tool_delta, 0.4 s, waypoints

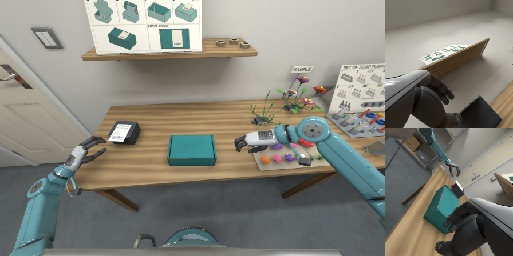R 215 448 285, -10 98 19, -97 -14 18, 30, tips 15 24 125, 21 69 125, 4 69 126. L -411 493 334, 41 46 79, -22 89 -41, 29, tips 15 -25 124, 21 -69 125, 4 -69 125. Base. Head 0 48. Camera 585, 0 74 67, 100 0 0

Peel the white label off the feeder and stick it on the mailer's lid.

R500500500500500500501t500500500i500500501m500500500 L499487553499500500499t500500500i500500500m500500500 E500499
